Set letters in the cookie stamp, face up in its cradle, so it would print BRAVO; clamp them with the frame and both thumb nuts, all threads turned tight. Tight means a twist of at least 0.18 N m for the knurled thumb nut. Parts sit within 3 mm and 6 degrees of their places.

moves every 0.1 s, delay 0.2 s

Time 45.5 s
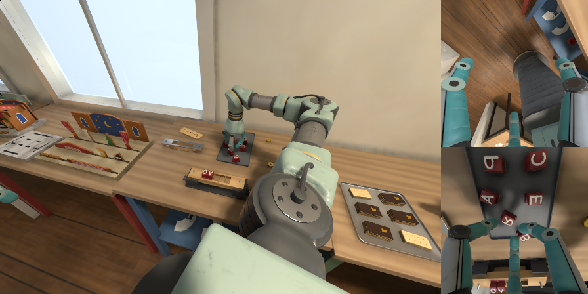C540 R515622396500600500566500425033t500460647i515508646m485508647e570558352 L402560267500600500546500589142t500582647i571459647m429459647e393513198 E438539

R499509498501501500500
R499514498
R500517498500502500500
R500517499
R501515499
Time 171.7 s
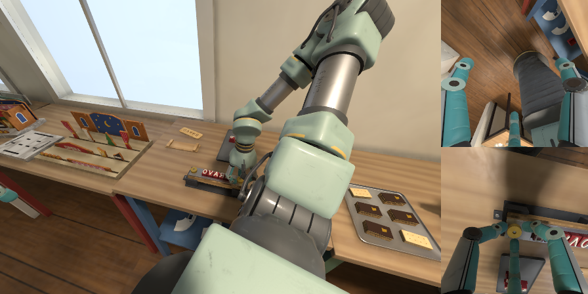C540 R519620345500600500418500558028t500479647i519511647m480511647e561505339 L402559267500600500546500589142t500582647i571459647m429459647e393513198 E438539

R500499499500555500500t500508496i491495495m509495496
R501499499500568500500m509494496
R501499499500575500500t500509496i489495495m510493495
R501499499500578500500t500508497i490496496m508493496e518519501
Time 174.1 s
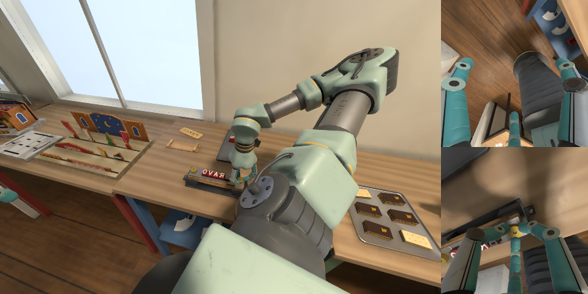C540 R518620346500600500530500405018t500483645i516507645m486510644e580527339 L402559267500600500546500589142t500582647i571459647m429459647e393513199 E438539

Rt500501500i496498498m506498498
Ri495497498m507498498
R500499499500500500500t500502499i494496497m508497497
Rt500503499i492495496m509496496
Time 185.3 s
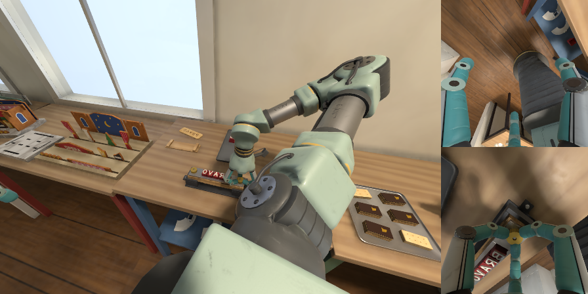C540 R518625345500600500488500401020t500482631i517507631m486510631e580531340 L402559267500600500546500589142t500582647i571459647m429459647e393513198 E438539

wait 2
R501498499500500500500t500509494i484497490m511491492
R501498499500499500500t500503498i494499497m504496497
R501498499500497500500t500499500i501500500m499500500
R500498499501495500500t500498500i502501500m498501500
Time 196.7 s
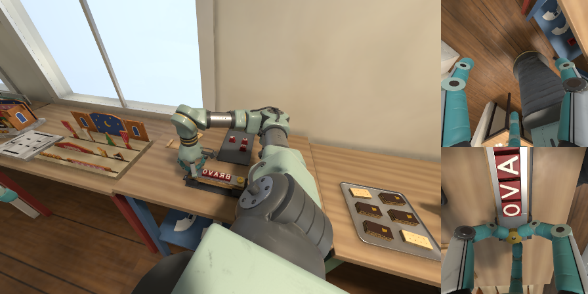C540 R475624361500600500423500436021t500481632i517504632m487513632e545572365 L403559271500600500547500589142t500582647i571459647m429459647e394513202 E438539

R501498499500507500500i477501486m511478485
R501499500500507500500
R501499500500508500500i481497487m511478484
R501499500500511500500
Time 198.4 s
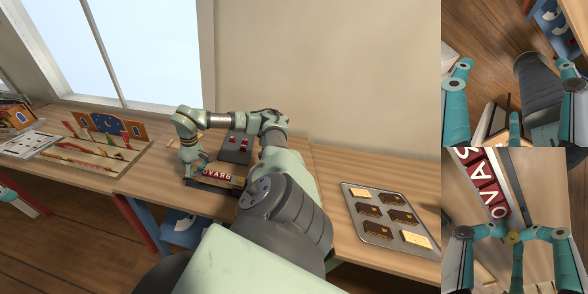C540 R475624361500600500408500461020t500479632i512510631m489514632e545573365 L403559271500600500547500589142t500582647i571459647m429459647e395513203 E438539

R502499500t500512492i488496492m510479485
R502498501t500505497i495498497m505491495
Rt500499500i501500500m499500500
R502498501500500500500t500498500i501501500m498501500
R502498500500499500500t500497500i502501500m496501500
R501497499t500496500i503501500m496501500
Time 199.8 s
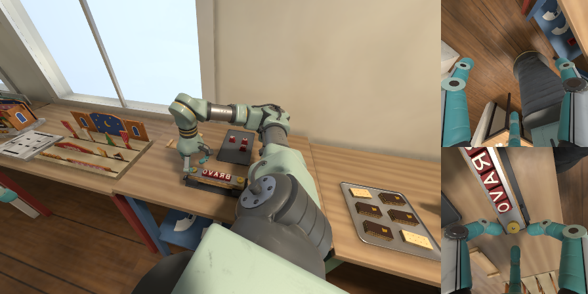C540 R476613360500600500407500463045t500469632i526516632m475516633e544569365 L403559271500600500547500589142t500582647i571459647m429459647e394513202 E438539

R509466483
R508474486
hold
R503491495
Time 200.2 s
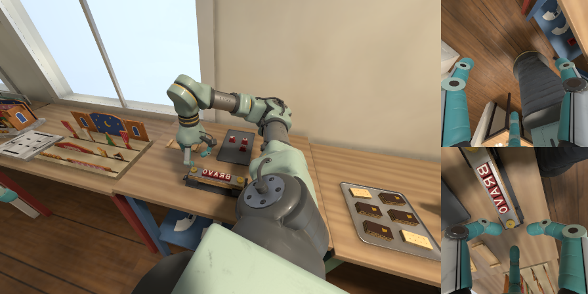C540 R477600351500600500407500463045t500469632i526515632m474515633e542564363 L402559267500600500546500589142t500582647i571459647m429459647e393512198 E438539

R502496497
hold
hold
hold
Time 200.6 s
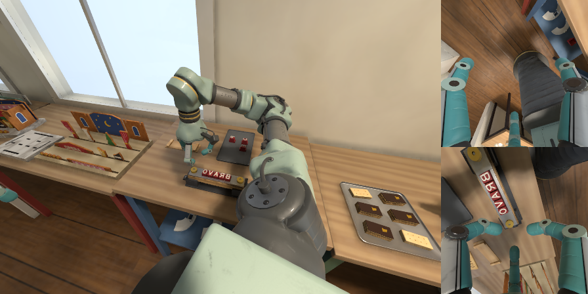C540 R480596353500600500407500463045t500469632i526515632m474515633e544563366 L403559271500600500547500589142t500582647i571459647m429459647e394513202 E438539

hold
hold
hold
hold
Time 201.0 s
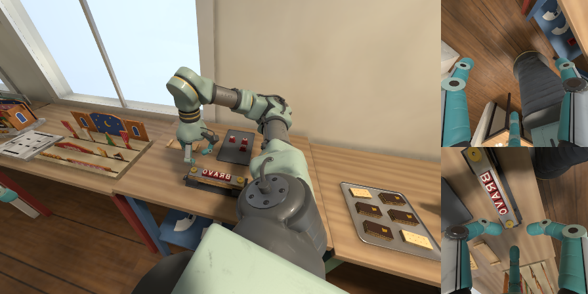C540 R480596353500600500407500463045t500469632i526515632m474515633e544563366 L403559271500600500547500589142t500582647i571459647m429459647e394513202 E438539

hold
hold
hold
hold
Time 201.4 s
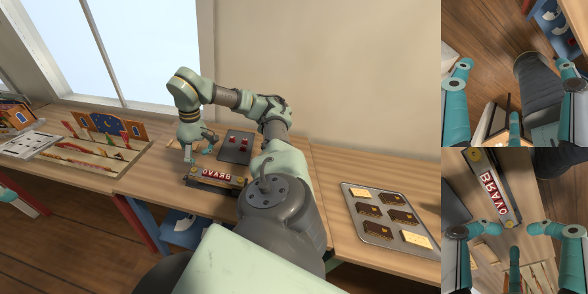C540 R480596353500600500407500463045t500469632i526515632m474515633e544563366 L403559271500600500547500589142t500582647i571459647m429459647e394513202 E438539

done
